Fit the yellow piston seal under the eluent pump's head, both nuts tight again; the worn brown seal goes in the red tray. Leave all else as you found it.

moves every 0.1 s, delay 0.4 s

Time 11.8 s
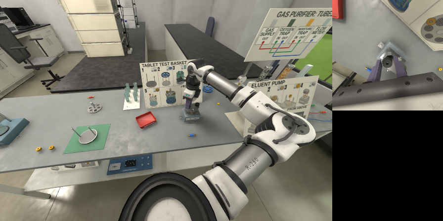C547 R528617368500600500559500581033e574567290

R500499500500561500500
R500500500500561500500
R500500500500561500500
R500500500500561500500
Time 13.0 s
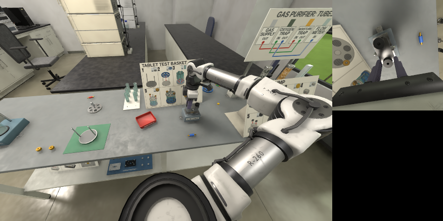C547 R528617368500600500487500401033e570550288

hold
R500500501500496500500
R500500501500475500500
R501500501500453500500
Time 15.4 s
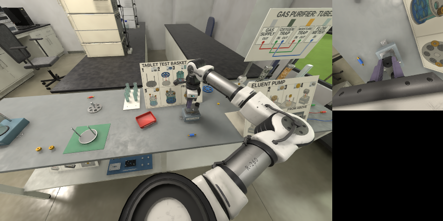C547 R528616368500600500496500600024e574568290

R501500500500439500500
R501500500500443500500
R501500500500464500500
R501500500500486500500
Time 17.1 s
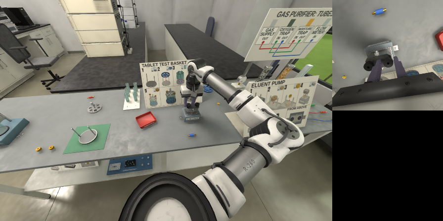C547 R528616368500600500401500488033e574574291

R500500500500561500500
R500500500500561500500e500496499
R500500500500561500500
R500500500500561500500
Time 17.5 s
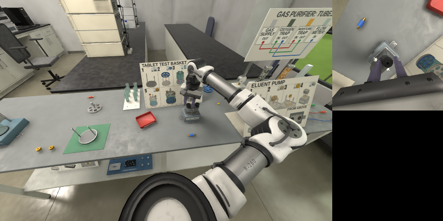C547 R528616368500600500414500551033e574572291

R500500500500561500500
R500500500500560500500
R500500500500560500500
R500500500500561500500
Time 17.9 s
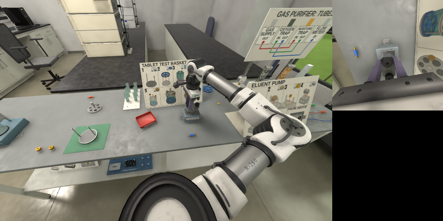C547 R528616368500600500486500599033e574570290

R500500500500561500500
R500499500500561500500
R500500500500561500500e499493499
R500500500500561500500
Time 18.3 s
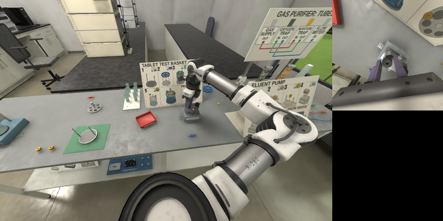C547 R528616368500600500567500574033e573566290

R500500500500560500500
R500499500500560500500
R500500500500561500500
R500500500500561500500
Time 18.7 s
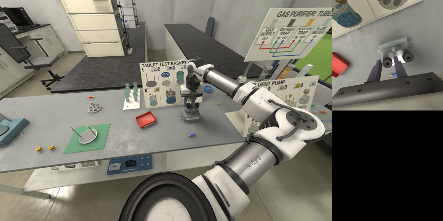C547 R528617368500600500600500495033e573562289

R500500500500561500500
R500499500500561500500
R500500500500561500500
R499500500500556500467
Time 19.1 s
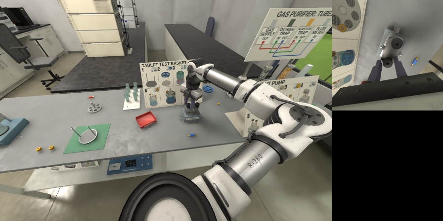C547 R528617368500600500560500420033e572557289

R500500500500536500500
R500499500500514501500
hold
R500500500500500500500
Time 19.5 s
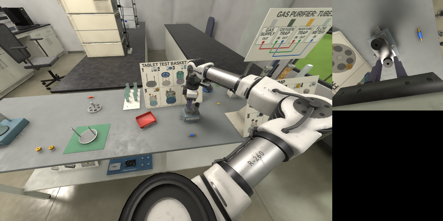C547 R528617368500600500477500403033e570551288

hold
R500500501500496500500
R500500501500475500500
R500500501500453500500e505515502
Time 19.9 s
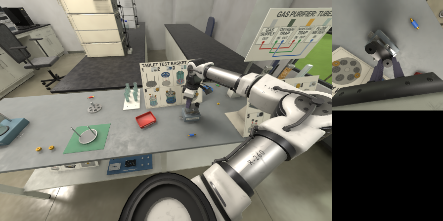C547 R528616368500600500456500410024e569548287

R501500501500441500500
R501500501500439500500
R501500501500439500500
R501500501500439500500
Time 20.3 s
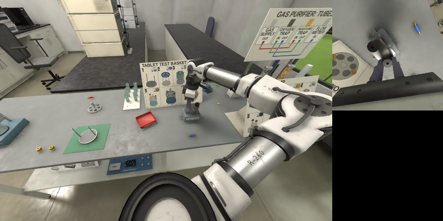C547 R528616368500600500478500402024e570549288

R501500501500438500500
R501500501501438500500
R501500501501439500500
R501500501501439500500
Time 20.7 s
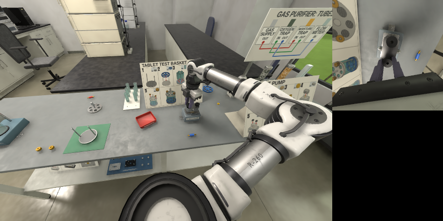C547 R528616368500600500560500420024e572556288

R501501501501438500500
R501501501501438500500e503515501
R501501501501439500500
R501501501500439500500
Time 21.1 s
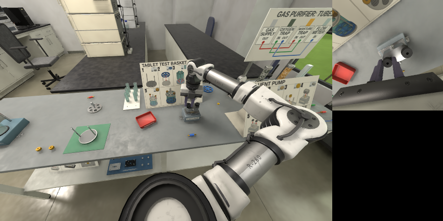C547 R528616368500600500600500496024e573560289

R501501501500439500500
R501501500500439500500
R501501500500438500500
R501501500500438500500
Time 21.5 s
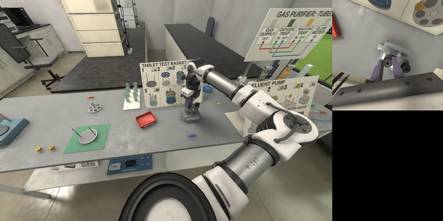C547 R528616368500600500567500575024e573566290

R501501500500439501500
R501501500500439501500
R501501500500439500500
R501501500501439500500
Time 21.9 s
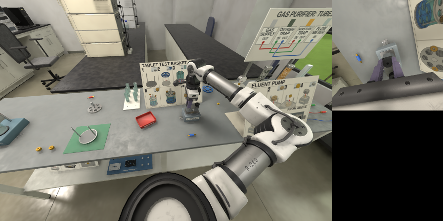C547 R528616368500600500484500599024e574569290

R501501500501439500500e500511502
R501501500500443500500
R501501500500463500500
hold
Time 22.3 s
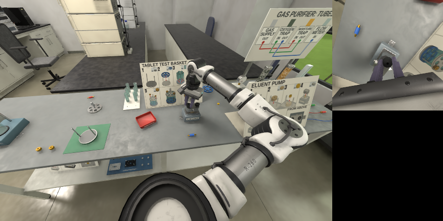C547 R528616368500600500414500551024e574571291

hold
R501501500500500500500
R501501500500500500510
R501501500500500500509
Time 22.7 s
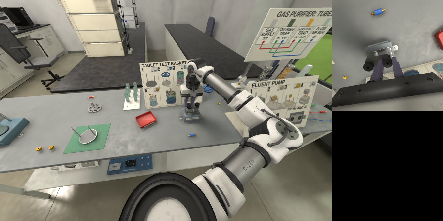C547 R528616368500600500401500488024e574574292

hold
hold
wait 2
R499500500500504500500
R500500500500524500500
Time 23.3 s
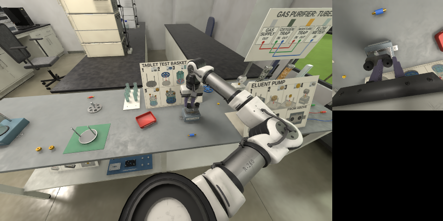C547 R528616368500600500401500487034e574574292

R500500500500547500500
R500500500500559500500
R500500500500561500500
R500500500500560500500
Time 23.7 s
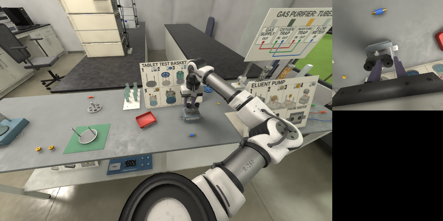C547 R528616368500600500401500489033e574574291

R500499500500560500500
R500500500500561500500
R500500500500561500500
R500500500500561500500
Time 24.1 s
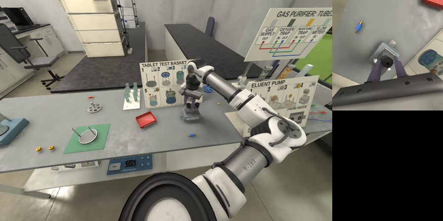C547 R528616368500600500421500561033e574572291

R500500500500561500500
R500500500500561500500
R500500500500561500500
R500500500500560500500e500495498
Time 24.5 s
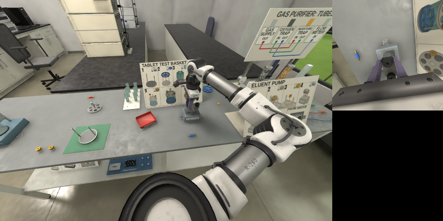C547 R528616368500600500496500600033e574569290

R500499500500560500500
R500500500500561500500
R500500500500561500500
R500500500500561500500
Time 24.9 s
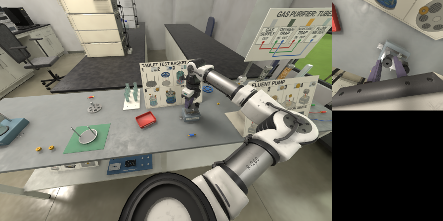C547 R528616368500600500575500566033e573565290

R500499500500561500500
R500500500500561500500
R500500500500560500500
R500500500500560500500
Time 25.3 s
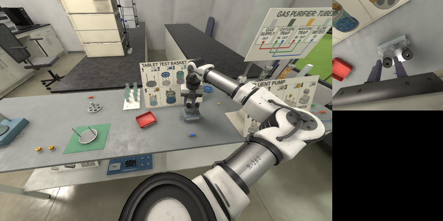C547 R528616368500600500599500484033e573561289

R500499500500561500500
R500500500500561500500
R499500501500557501467
R500500500500536500500e498494500
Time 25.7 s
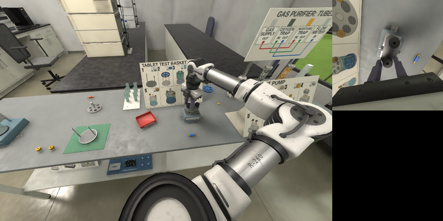C547 R528616368500600500551500414033e572556288

R500499500500514500500
hold
R500500501500496500500
R500500501500475500500
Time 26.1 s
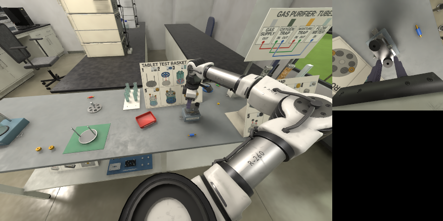C547 R528616368500600500468500405033e570549288

R501500501500453500500
R501500501500441500500
R501500501500439500500
R501500501500439500500
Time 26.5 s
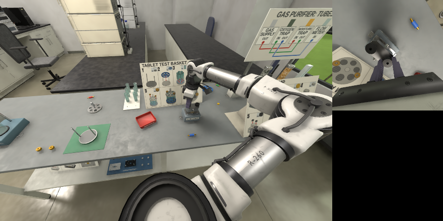C547 R528616368500600500458500409024e570550288

R501500501500438500500
R501500501500438500500
R501500501500438500500
R501500501500438500500e503516502
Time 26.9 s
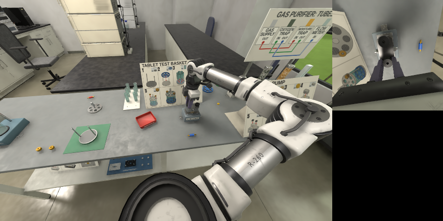C547 R528616368500600500531500405024e571555288

R501500501500439500500
R501500501501439500500
R501501501501438500500
R501501501501438500500
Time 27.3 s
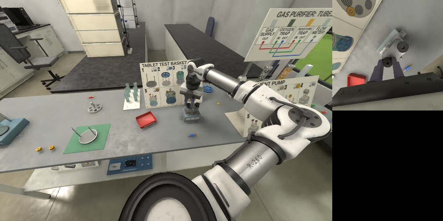C547 R528616368500600500593500464024e573560289

R501501501500438500500
R501501501500438500500
R501501501501439500500
R501501500500439500500
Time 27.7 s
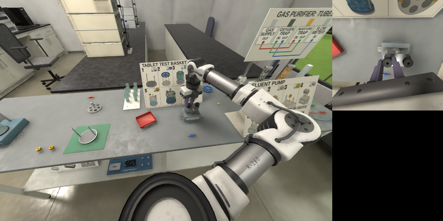C547 R528616368500600500587500549024e573565290

R501501500500438500500
R500501500500438500500
R501501500500439500500
R501501500500439500500e501512501
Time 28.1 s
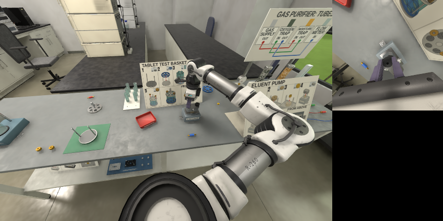C547 R528616368500600500518500598024e574568290

R501501500500439500500
R501501500500439500500
R501501500500443500500
R501501500500463501500
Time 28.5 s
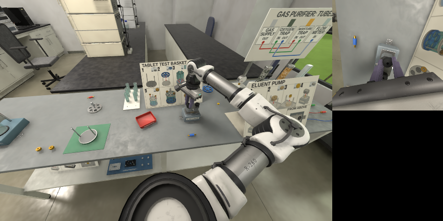C547 R528616368500600500435500576024e574571291

hold
R501501500500498500500
hold
R501501500500500500510
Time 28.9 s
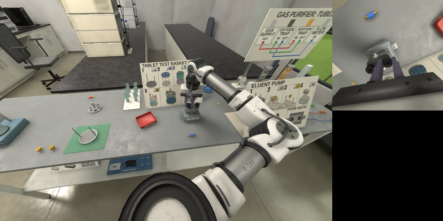C547 R528616368500600500400500500024e574574292

R501501500500500500509
hold
hold
R499500500500504500500
R499500500500525500500e500485497
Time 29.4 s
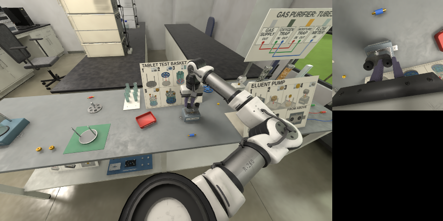C547 R528616368500600500401500487024e574574292

R500500500500547500500e500478495
R501499500500558500500
R500499500500560500500
R500500500500561500500
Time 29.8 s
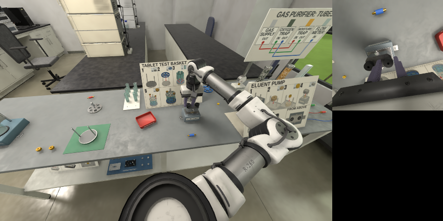C547 R528616368500600500401500489033e574575291

R500500500500561500500
R500500500500561500500
R500500500500561500500
R500500500500561500500
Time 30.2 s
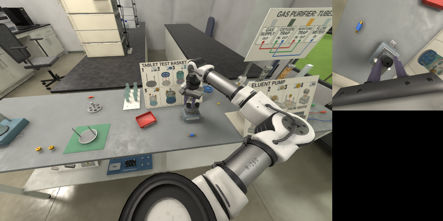C547 R528616368500600500420500560033e574567290

R500500500500561500500
R500499500500561500500e499492498
R500500500500561500500e499496500
R500500500500560500500
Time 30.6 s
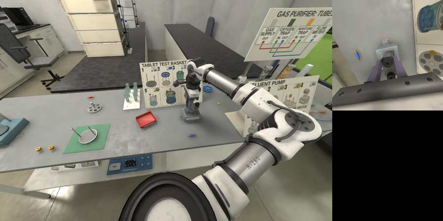C547 R528616368500600500496500600033e573563290

R500500500500560500500
R500500500500561500500
R500500500500561500500
R500500500500561500500
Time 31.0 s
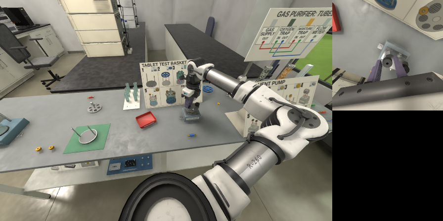C547 R528616368500600500575500566033e573560289

R500500500500561500500
R500500500500561500500e497492500
R500499500500560500500e501503501
R500500500500560500500e502507501
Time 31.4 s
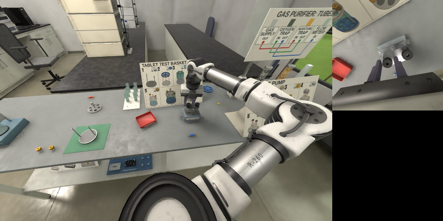C547 R528616368500600500599500484033e571555288

R500500500500561500500
R500500500500561500500e499500501
R500499500500557500467e501503501
R500501500499536500500
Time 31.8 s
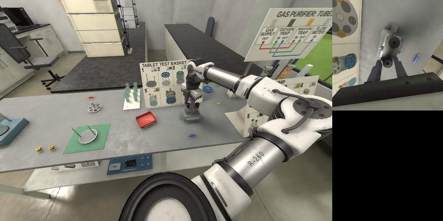C547 R528616368500600500551500414033e571552288

R500500500500514500500
hold
hold
hold
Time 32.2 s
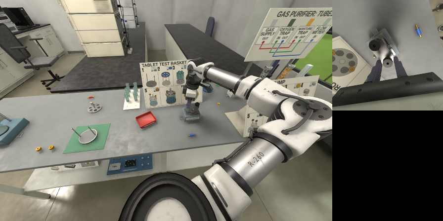C547 R528616368500600500468500405033e571552288

R500500501500496500500
R500500501500475500500
R500500501500453500500
R500499501500442500500
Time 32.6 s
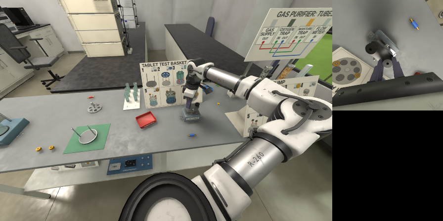C547 R528616368500600500456500410024e571552288

R500499501500439500500
R500499500500438500500
R501499500500439500500
R501499500500439500500
